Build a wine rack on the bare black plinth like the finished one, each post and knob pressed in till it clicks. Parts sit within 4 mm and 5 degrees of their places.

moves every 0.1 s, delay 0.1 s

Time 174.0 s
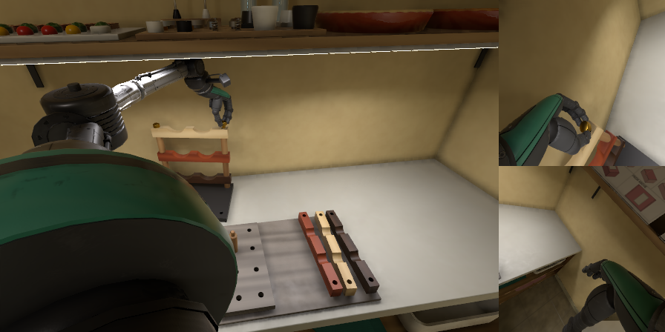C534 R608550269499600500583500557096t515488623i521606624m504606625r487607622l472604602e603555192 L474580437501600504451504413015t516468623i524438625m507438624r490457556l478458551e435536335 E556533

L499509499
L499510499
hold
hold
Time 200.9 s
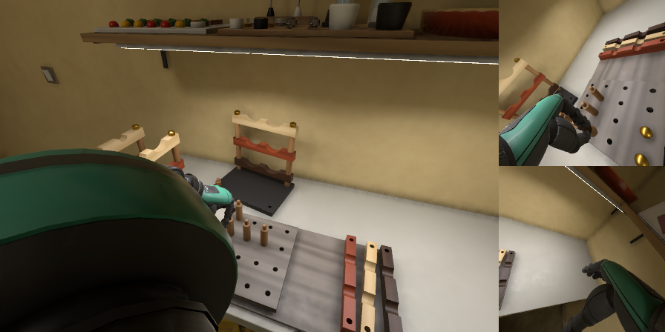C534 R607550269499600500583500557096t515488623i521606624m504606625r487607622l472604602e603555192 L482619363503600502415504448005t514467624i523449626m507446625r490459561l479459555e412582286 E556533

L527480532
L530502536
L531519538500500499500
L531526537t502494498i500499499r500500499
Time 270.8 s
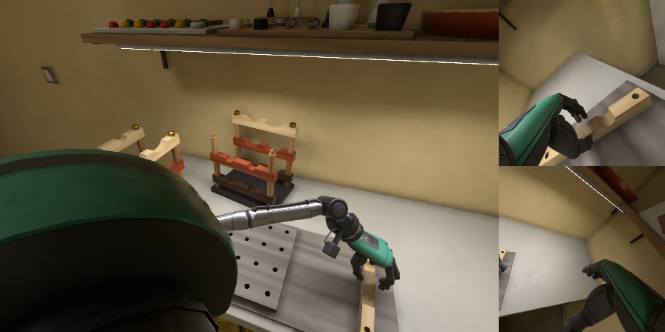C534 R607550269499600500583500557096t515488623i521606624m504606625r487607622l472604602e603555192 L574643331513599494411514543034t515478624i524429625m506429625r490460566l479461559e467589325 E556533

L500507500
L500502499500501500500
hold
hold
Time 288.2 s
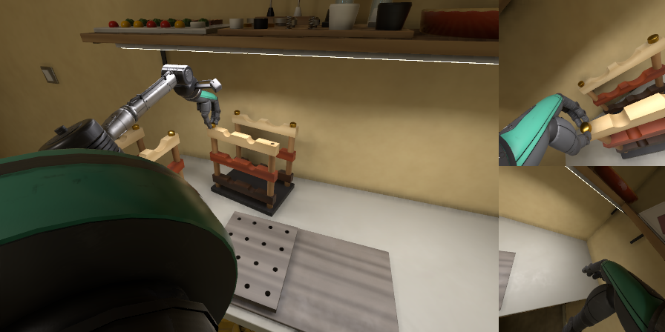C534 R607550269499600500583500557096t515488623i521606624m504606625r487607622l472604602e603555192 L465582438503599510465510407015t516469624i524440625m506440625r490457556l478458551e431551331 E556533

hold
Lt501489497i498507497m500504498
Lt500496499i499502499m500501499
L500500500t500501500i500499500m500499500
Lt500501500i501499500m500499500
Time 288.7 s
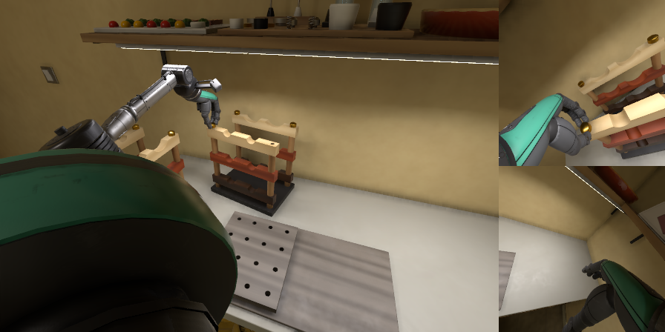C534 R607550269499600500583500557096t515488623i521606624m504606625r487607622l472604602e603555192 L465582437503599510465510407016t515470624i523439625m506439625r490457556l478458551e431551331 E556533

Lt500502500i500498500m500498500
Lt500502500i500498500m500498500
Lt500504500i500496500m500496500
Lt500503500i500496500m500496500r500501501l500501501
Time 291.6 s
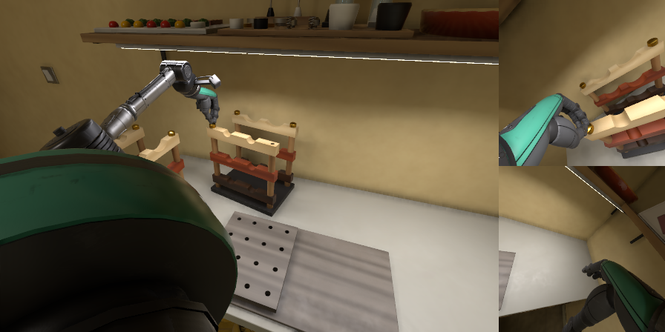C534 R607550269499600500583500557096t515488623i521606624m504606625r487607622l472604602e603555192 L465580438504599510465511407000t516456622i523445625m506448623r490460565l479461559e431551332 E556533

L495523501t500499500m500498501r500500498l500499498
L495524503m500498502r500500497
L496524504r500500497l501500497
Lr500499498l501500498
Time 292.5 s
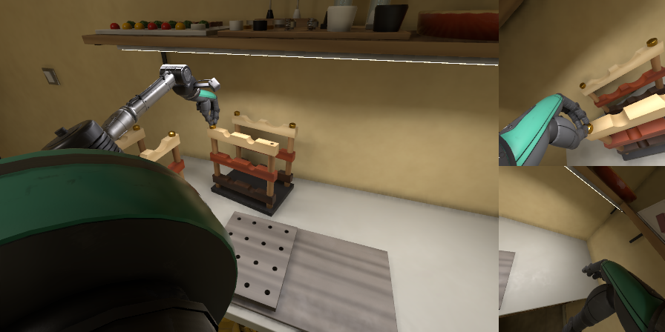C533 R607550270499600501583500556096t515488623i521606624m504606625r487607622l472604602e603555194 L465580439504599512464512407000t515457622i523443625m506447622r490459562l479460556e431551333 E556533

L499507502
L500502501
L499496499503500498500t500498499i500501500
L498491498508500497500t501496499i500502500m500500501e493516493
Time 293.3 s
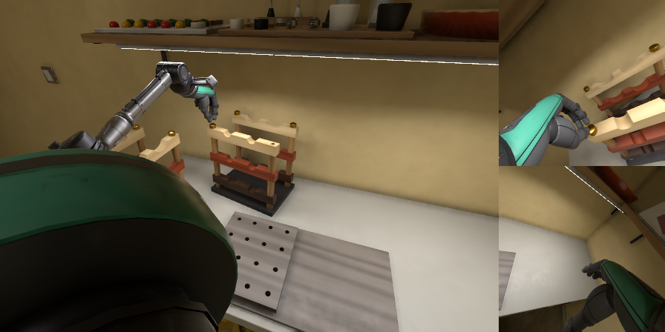C534 R607550269499600500582500557096t515488623i521606624m504606625r487607622l472604602e603555192 L465577437506598517465518408003t515462624i524444625m506444625r490460565l479461559e429555329 E556533

hold
Ll500500501
L500500494t500506500i500494500m500494501
L501499484500502501500t500511500i500489500m500489501
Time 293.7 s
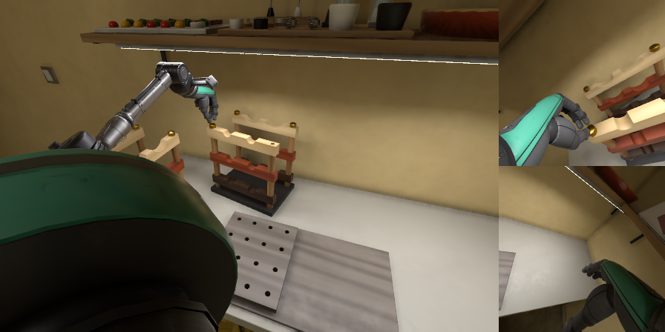C534 R607550269499600500583500557096t515488623i521606624m504606625r487607622l472604602e603555192 L465578437506598517465518408005t515463624i524444626m506443625r490460566l479461559e429555329 E556533

L501501473499505501500t500516500i500484500m500484500
L501505463499507501500t500518500i500482500m500483500
L501513458499509501500m500487500
L502522457498510502500m500493500
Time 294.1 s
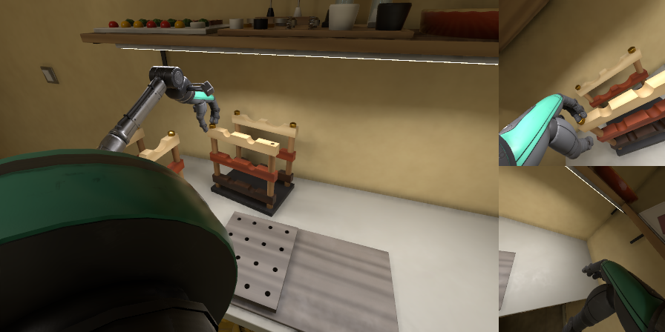C534 R607550269499600500583500556096t515488623i521606624m504606625r487607622l472604602e603555192 L466579424507599516457517411042t515481625i524425626m506425626r490460566l479461560e426565323 E556533

L502528458497510502500e489526471
L502530459497510502500e489523470
L503531459498510502500e491522469
L503531459498510501500
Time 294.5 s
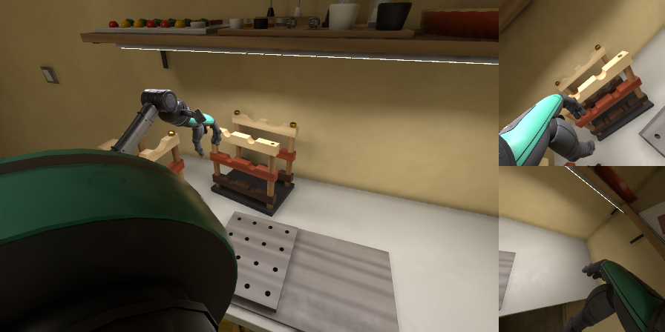C534 R607550269499600500583500556096t515488623i521606624m504606625r487607622l472604602e603555192 L467593403506599512443513419050t515486624i524421625m506420625r490460566l479461560e421580307 E556533

L503530459497510501500
L503531459497511502500
L503531459497511502500
L503530459498510501500
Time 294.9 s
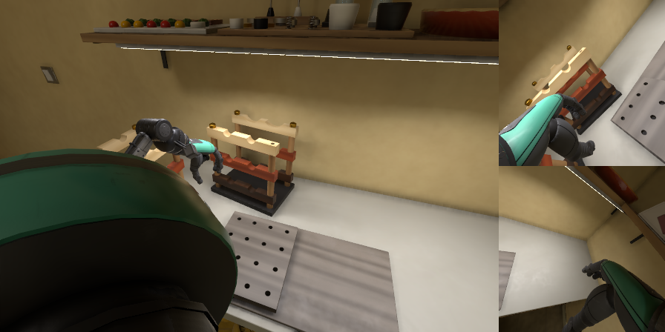C534 R607550269499600500583500557096t515488623i521606624m504606625r487607622l472604602e603555192 L468604387505599509432510427050t515486624i524421625m506420625r490460566l479461560e419586296 E556533

L503530459498510501500
L503530459497510502500
L503530460497510502500
L503530460498510501500
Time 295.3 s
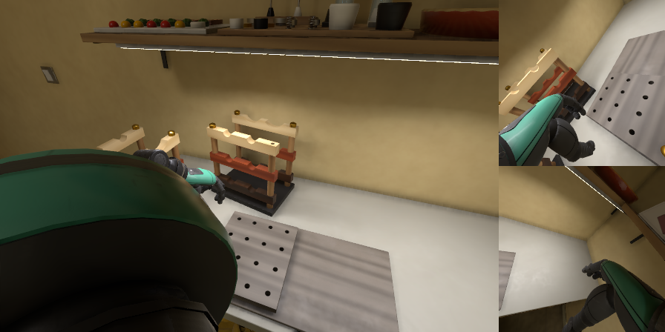C534 R607550269499600500583500557096t515488623i521606624m504606625r487607622l472604602e603555192 L470618369504600506422506438050t515486624i524421625m506420625r490460566l479461560e417590280 E556533

L503530460498510501500
L503530460498510502500
L503529461498510502500
L502526465498509501500
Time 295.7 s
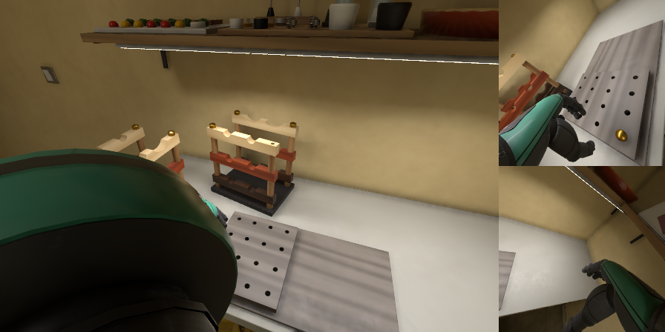C534 R607550269499600500583500557096t515488623i521606624m504606625r487607622l472604602e603555192 L471631351502600503413503451050t515486624i524421625m506420625r490460566l479461560e417590265 E556533

L502522472498507501500
L501517482498504501500
L500511491499502500500
L500505497
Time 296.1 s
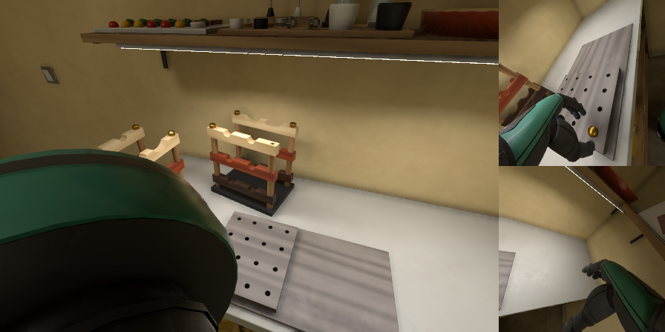C534 R607550269499600500583500557096t515488623i521606624m504606625r487607622l472604602e603555192 L472640341501600501409501459050t515486624i524421625m506420625r490460566l479461560e417589256 E556533

hold
hold
L498507502t500496500i500503500m500503500
L497514502499500499500t500491500i500508500m500509500
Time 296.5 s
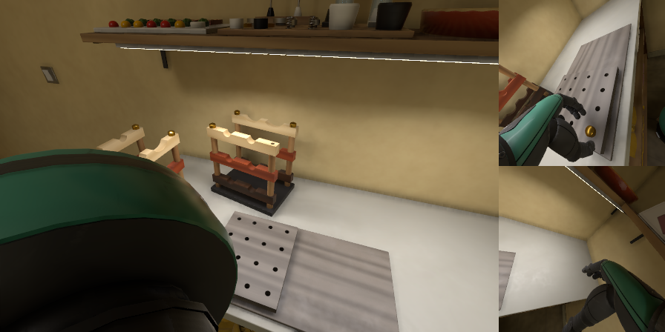C534 R607550269499600500583500557096t515488623i521606624m504606625r487607622l472604602e603555192 L472641340501600501409502459050t515486624i524421625m506421625r490460566l479461560e417589255 E556533

L498514501t500488500i500512500m500512500
L499511500t500495499i500502499m500502499r500500499l500500499
L500506500t499500500i500501500m500501500r499500500l501500500
Lt500497500i500503500m500503500
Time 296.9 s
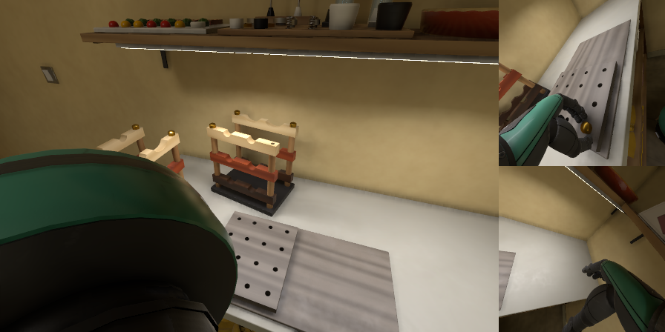C534 R607550269499600500583500557096t515488623i521606624m504606625r487607622l472604602e603555192 L471646341502600500409502459032t515476624i524429625m506429625r490460566l479461559e418590256 E556533

Lt500496500i500505500m500505500r500500499l501500500
Lt501489498i499507499m500507498r500500497l500500498
Lt501488497i499506498m500506498
Lt501486496i499507498m500506498r500500497l501500497
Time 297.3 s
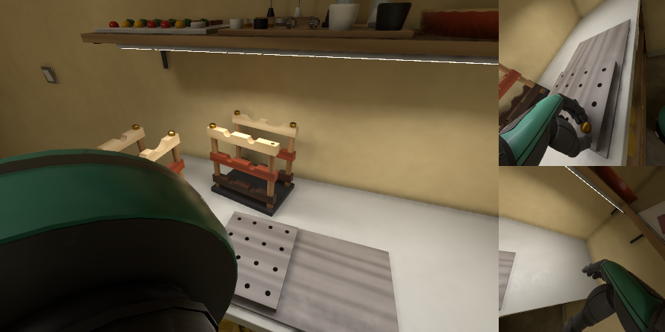C534 R607550269499600500583500557096t515488623i521606624m504606625r487607622l472604602e603555192 L471646341502600500409502459022t515471623i523435625m506435624r490460564l479461558e418590256 E556533

L500500500t501489497i500506499m500505499r500500497
L500499500l501499497
Lt501490498i499507499m500504499r500500497
Lt501489497i499508498m500505498l500500498
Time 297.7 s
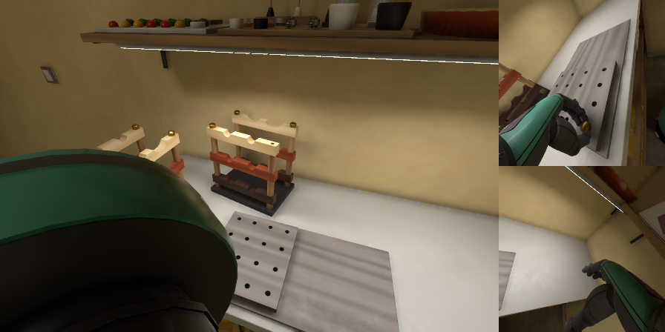C534 R607550269499600500583500556096t515488623i521606624m504606625r487607622l472604602e603555192 L471646341502600500409502459016t516468623i524436625m506438624r490460561l479460555e418590256 E556533

L500499500t501488497m500506498r500499497l500500498
L500495500i499509498l500500498
L500489500r500499498l500499498
L501484500t501487496m500506498r500499498
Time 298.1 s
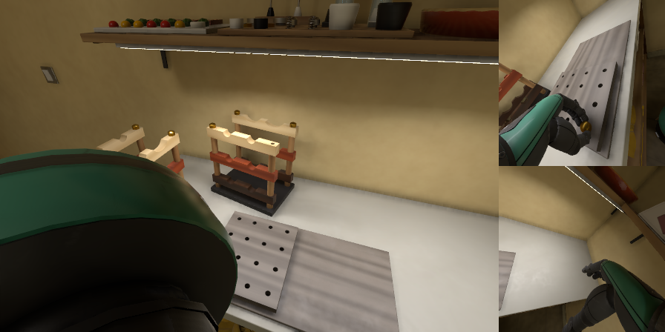C534 R607550269499600500583500557096t515488623i521606624m504606625r487607622l472604602e603555192 L471645341502600500409502459015t515468623i524437625m506438624r490459558l479460553e418590255 E556533

L502480501
L507475509500497500500t502486496i499509497m499506498r499499499l500499499
L513471519501494500500
L519468527501492499500
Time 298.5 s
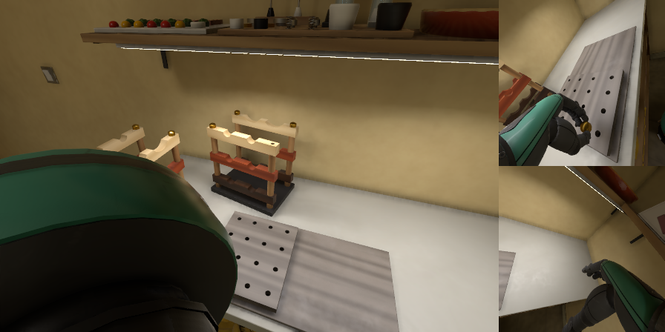C534 R607550269499600500583500557096t515488623i521606624m504606625r487607622l472604602e603555192 L473635344502600500410502456015t515468623i524438625m506439624r490458556l478459551e417589258 E556533

L521466530501491499500m500506498r500498499
L522465531501490499500
L522465531501489499500
L522465532501490499500
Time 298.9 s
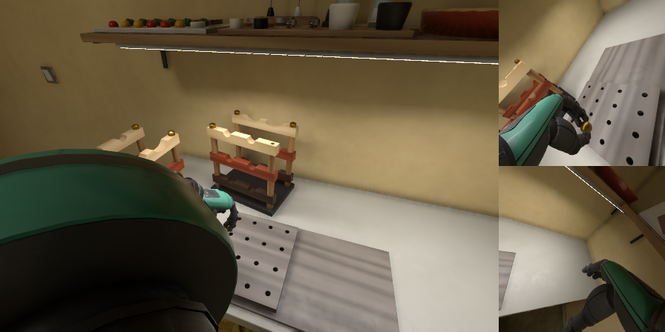C534 R607550269499600500583500557096t515488623i521606624m504606625r487607622l472604602e603555192 L482620357503600502417504444015t515468623i524438625m506440624r490457556l478459551e418592272 E556533

L522465532501490499500
L522465531501490499500
L523465531501490499500
L522465531501490500500
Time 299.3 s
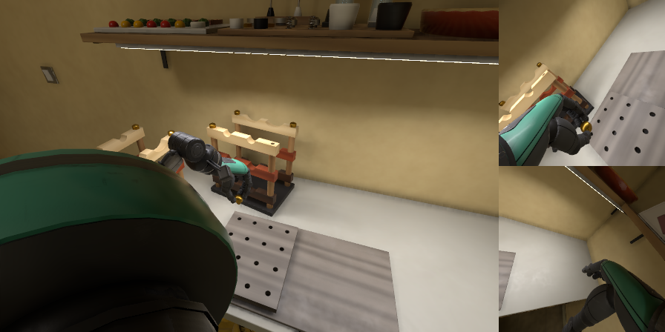C534 R607550269499600500583500557096t515488623i521606624m504606625r487607622l472604602e603555192 L492605371504600503427505432015t515468624i524438625m506440624r490457556l478459551e422591292 E556533

L522466531501490500500
L522466531501490499500
L523465531502490499500
L524466531502490499500
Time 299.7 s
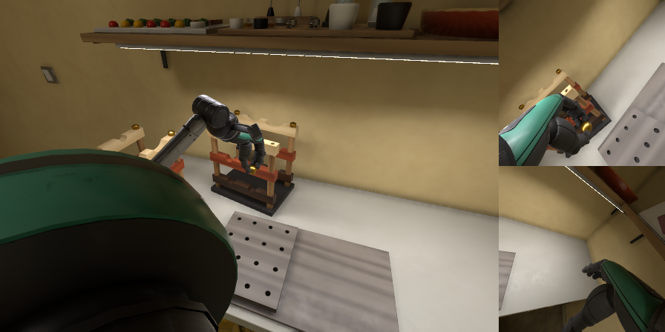C534 R607550269500600500583500556096t515488623i521606624m504606625r487607622l472604602e603555192 L502590385503600504438505422015t515468624i524438625m506440624r490457556l478459551e428583312 E556533

L524469532501491499500
L524476533501492499500t503485496i498509497
L523485531501493499500
L517495524501495499500
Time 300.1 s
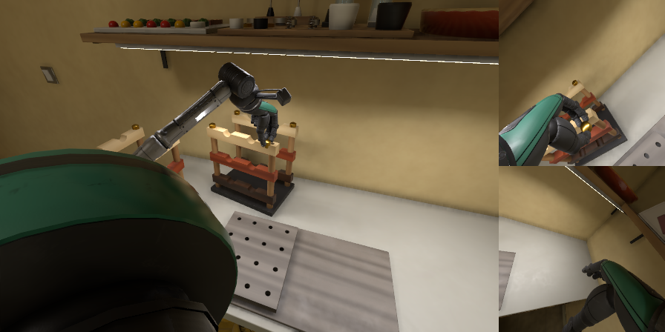C534 R607550269500600500583500556096t515488623i521606624m504606625r487607622l472604602e603555192 L511578400503600506450506414014t516468624i524438625m506440624r490457556l478459551e434567328 E556533

L511501515501497499500
L506503506
hold
L500500499500500499500
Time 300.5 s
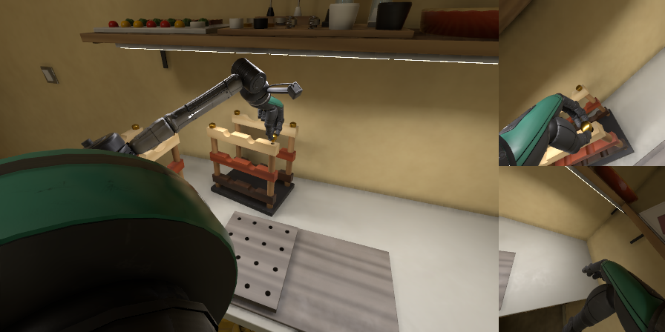C534 R607550269499600500583500556096t515488623i521606624m504606625r487607622l472604602e603555192 L515578406503600507453507412015t516468624i524437625m506440624r490457556l478459551e437558333 E556533

hold
L500501500
L500503501
L500505501
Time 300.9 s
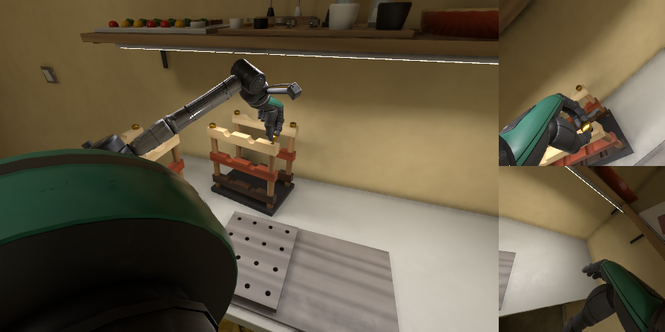C534 R607550269499600500583500556096t515488623i521606624m504606625r487607622l472604602e603555192 L515578406504600507453508412015t516468624i524437625m506440624r490457556l478459551e437558333 E556533

L499505501
L499505500
L500506500
L501507500
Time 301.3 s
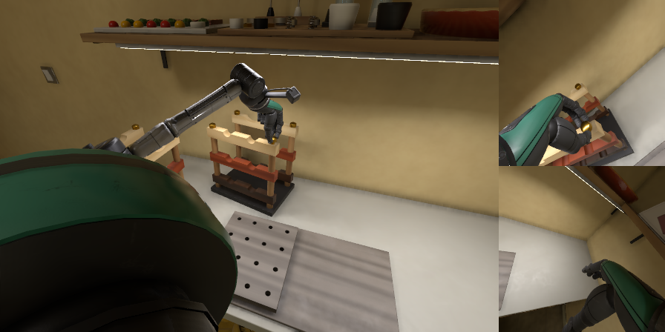C534 R607550269499600500583500557096t515488623i521606624m504606625r487607622l472604602e603555192 L515581406504600507453508412015t516468624i524437625m506440624r490457556l478459551e437560332 E556533

hold
L500501500
hold
hold
Lt501493498i499505499m500502499
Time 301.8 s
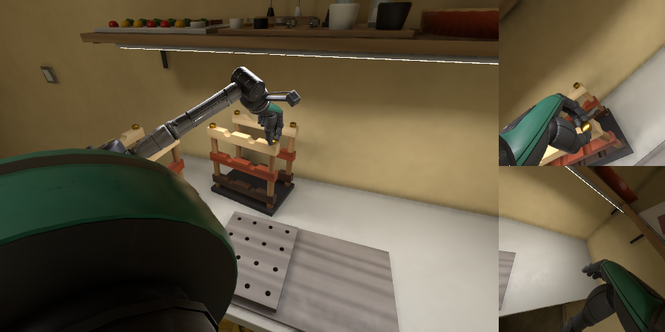C534 R607550269499600500583500557096t515488623i521606624m504606625r487607622l472604602e603555192 L515582406504600507453508412014t516468624i524437625m506440624r490457556l478459551e437560332 E556533

Lt500501500i500501500m500501500
Li500499500m500499500
Lt500501500i500498500m500498500
Lt500501500i500498500m500497500
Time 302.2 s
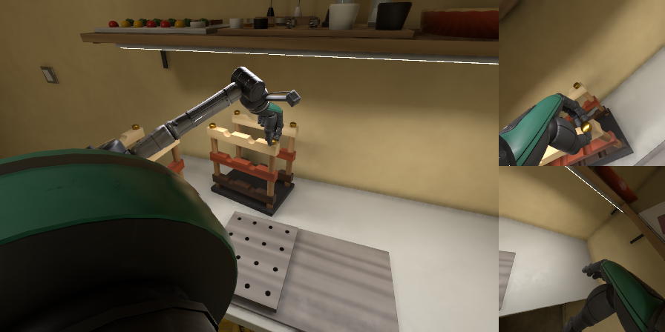C534 R607550269499600500583500557096t515488623i521606624m504606625r487607622l472604602e603555192 L515582406504600507453508412018t516470624i524436626m506439625r490457556l478459551e437560332 E556533

Lt500503500i500497500m500497500
Lt500504500i500497500m500497500
Lm500497500r500502502l500501501
Lm500497500r500501504l500501503
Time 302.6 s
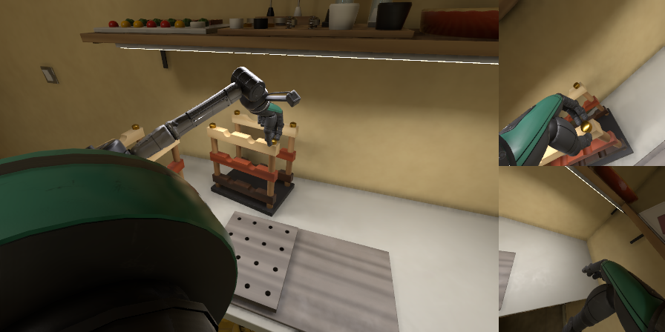C534 R607550269499600500583500556096t515488623i521606624m504606625r487607622l472604602e603555192 L515582406504600507453508412025t516473624i524432626m506434625r490457556l478459551e437560332 E556533

Lt499501500r500502507l501503504
L500498500m500498501l501501505
L500495500r500500504
L500491499t500501500r500500502l500500503
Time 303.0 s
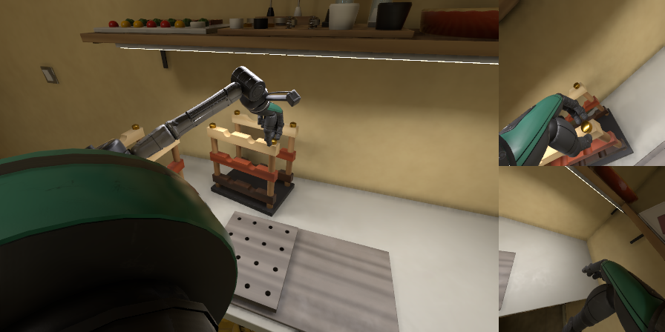C534 R607550269499600500583500557096t515488623i521606624m504606625r487607622l472604602e603555192 L515582406504600507453508412027t515474624i524432626m506432625r490459563l479461556e437560332 E556533

L500489498r500500502
L501491498l500500502
Lr500500502
L500499500r500501501
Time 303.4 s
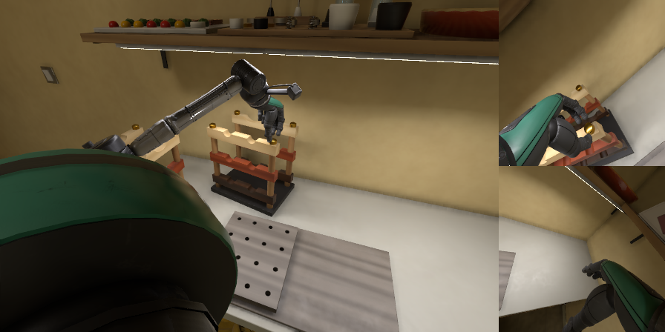C534 R607550269499600500583500557096t515488623i521606624m504606625r487607622l472604602e603555192 L516578406504600507453508412028t515475624i524432626m506431626r490459565l478461559e437558333 E556533

Lr500501501
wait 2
Lt500498501i500504500m500503500
Lt500496501i500506500m500506500
Lt500495500i500506500
Lt500494500i500507500m500506500
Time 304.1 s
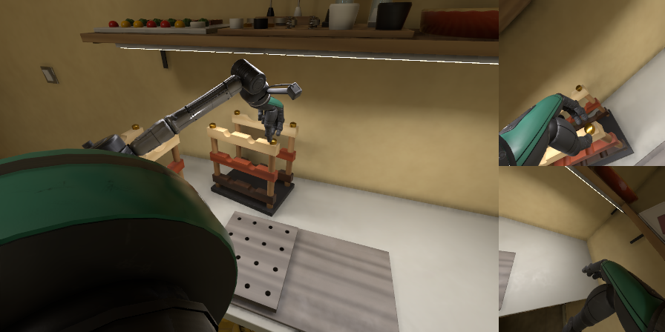C534 R607550269499600500583500557096t515488623i521606624m504606625r487607622l472604602e603555192 L515578406504600507453508412024t515473625i524435626m506434626r490460566l478461559e437558333 E556533

Lt500494500i500506500m500506500
Lt500495500i499505500m500506500
Li499502499m500502499
Lt500490497i499506498m500505498r500500499
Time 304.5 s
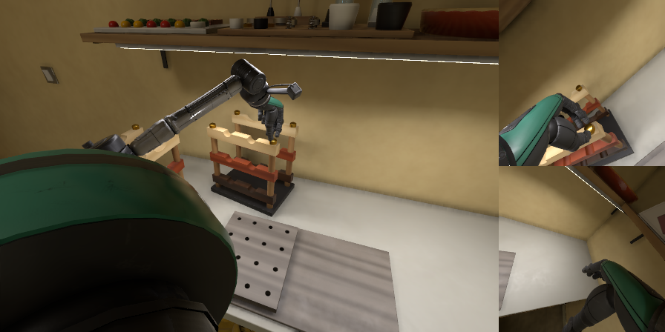C534 R607550269499600500583500557096t515488623i521606624m504606625r487607622l472604602e603555192 L515578406504600507453508412008t515466625i524443626m506442626r490460566l478461559e437558333 E556533

Lt500497500i500501500m500501500r499500500
L500503500t500493498i500503499m500503499r500500499
L500507500t501488495i499505498m500506497r500500497l501500498
L500512501t500502500i500498500m500499500r500500501l501500501
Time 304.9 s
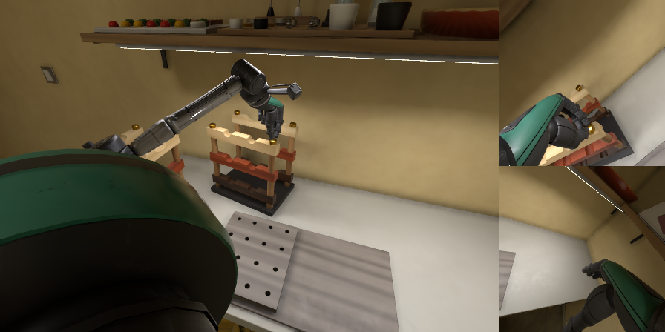C534 R607550269499600500583500557096t515488623i521606624m504606625r487607622l472604602e603555192 L515579406504600507453508412000t515459623i523446625m506445624r490460565l478461559e437559333 E556533

L499518501m500497502r500500501
L499522501t500507503i501496502
L499524502
L499525503t501497499i500499500m500499501r500500499l500500499
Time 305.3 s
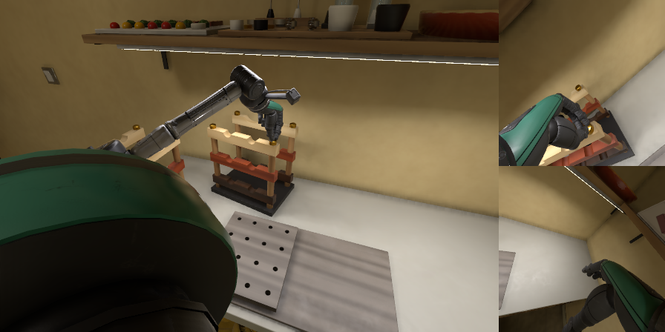C533 R607550270499600501583500556096t515488623i521606624m504606625r487607622l472604602e603555193 L516580407505599509453510412000t515460623i523446624m506448623r490460566l479461560e437561334 E556533

L499527503t501494498i500499500r500500497l500500497
hold
Lr500500497l500500497
Lr500499498
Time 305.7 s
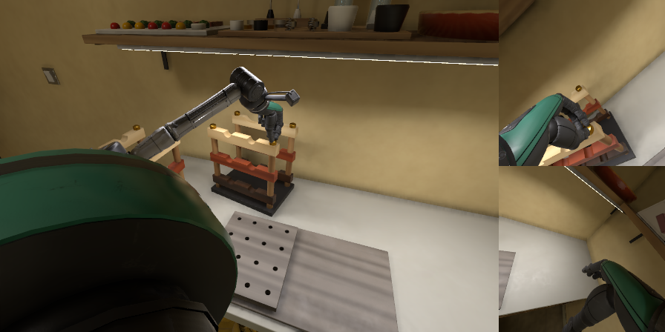C533 R607550270499600501583500557096t515488623i521606624m504606625r487607622l472604602e603555194 L516580408506599510453512412000t515462624i523447623m506448622r490460564l479461557e437562334 E556533

Lr500499498l500499498
L499525502e499501499
L499519502
L499513501
